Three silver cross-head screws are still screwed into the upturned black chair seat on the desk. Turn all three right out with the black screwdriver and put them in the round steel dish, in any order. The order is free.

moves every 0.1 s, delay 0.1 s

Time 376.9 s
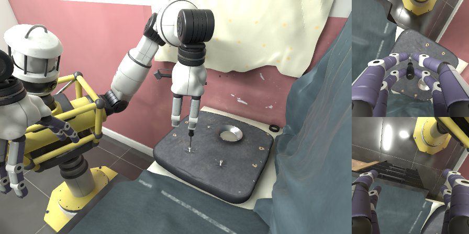C536 R389622361500600500524500597202t529383735i529616735m471616735r471384735e314593289 L509608399494600507509493599012t529519735i529482735m471477735r471523735e479548503

hold
hold
L501502502501508502500e516512499
L501500504501520502500e533526500
L505500507501533503500e535528499
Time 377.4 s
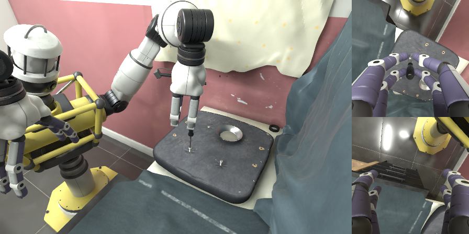C536 R389622361500600500524500597202t529383735i529616735m471616735r471384735e314593289 L509608399494600508518493598012t529519735i529482735m471477735r471523735e482549503

L505499509501544504500
L507499510502550504500
L509501508502549504500
L509501505502548504500
L510500504501547503500e509510495
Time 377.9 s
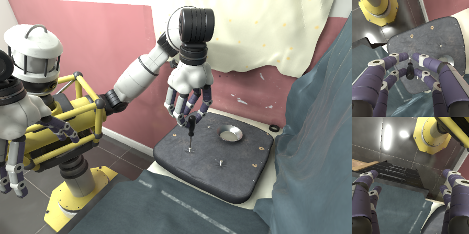C536 R390622361500600500524500597202t529383735i529616735m471616735r471384735e314593289 L512607404497599513586496550012t529519735i529482735m471477735r471523735e496561503

L510500503501545502500e502502498
L510500501501545502500e500499498
L510500498501544502500e501500497
L509501497501544502500e503503497
L509501495501546502500e505506498
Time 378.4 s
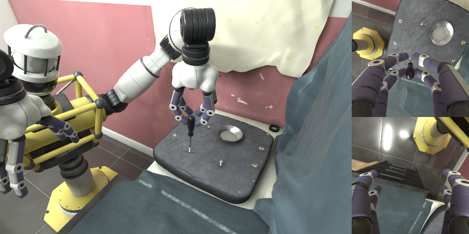C536 R389621361500600500524500597202t529383735i529616735m471616735r471384735e314593289 L518607404503599514594502466012t529519735i529482735m471477735r471523735e499565502

L509500494501546502500e506507498
L508501492500547502500e508509498
L506501491500548502500e509511498
L504501490500548502500e510512497
L502501489500548503500e510512496
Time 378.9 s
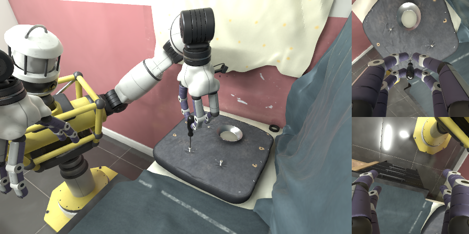C536 R390622361500600500524500597202t529383735i529616735m471616735r471384735e314593289 L522608400509599509523506403012t529519735i529482735m471477735r471523735e504571500

L500501489501549503500e509512496
L498501490501549503500e509512496
L496501490500548503500e509512496
L495501491500548503500e508512497
L493501492500548503500e507510496
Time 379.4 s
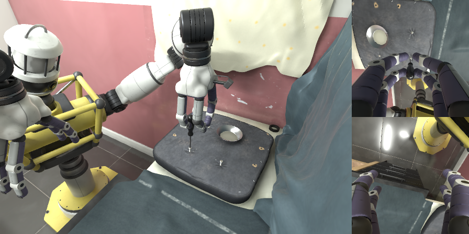C536 R389621361500600500524500597202t529383735i529616735m471616735r471384735e314593289 L521608394508600502442506419012t529519735i529482735m471477735r471523735e508576498

L491501493500548503500e505507497
L490501495501549503500e504506497
L489501497501548503500e502504498
L489500499501548504500e500501500
L490500501501548504500e499499500
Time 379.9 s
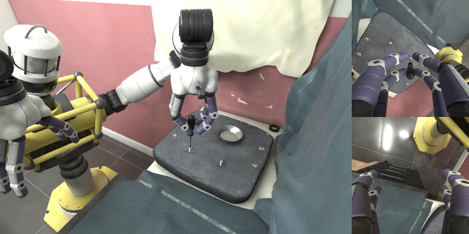C536 R390622361500600500524500597202t529383735i529616735m471616735r471384735e314593289 L515608391501600499400501508012t529519735i529482735m471477735r471523735e510580496

L490500503500547504500e499497502
L490500505500546503500e497495503
L492500506500541503500e496494503
L494501505501533502500e496494502
L498502502501514501500e496494502
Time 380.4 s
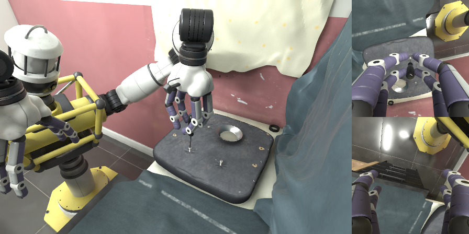C536 R390622361500600500524500597202t529383735i529616735m471616735r471384735e314593289 L510608394495600501438496578012t529519735i529482735m471477735r471523735e509578498

L502504498500489500500
L506504495500469499500e495493505
L509504494500455498500e492489506
L510504495499449497500e491488508
L512504497498447496500e491488509
